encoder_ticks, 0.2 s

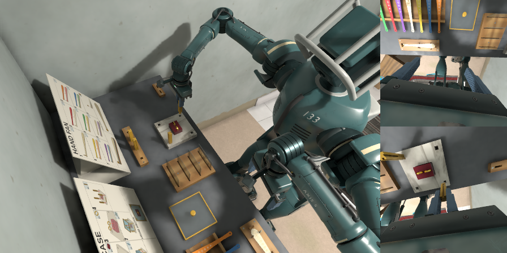R joints 96 75 -103 116 -92 82 30, 389 -342 903, 2 0 -100, 19 -98 0, 13. L joints 115 52 -87 130 117 -97 80, 307 172 1071, 0 0 -100, 0 -100 0, 110. Torso joints 368. Base. Camera 622 386 1768, -22 -55 -81, -95 32 4
3135,2901,882,3371,996,2982,2391,13,3360,2640,1055,3522,3375,943,2954,110,368,0,0,2048

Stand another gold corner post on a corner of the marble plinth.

3114,2906,872,3372,977,2960,2390,8,3360,2640,1054,3522,3374,943,2955,110,368,0,0,2048
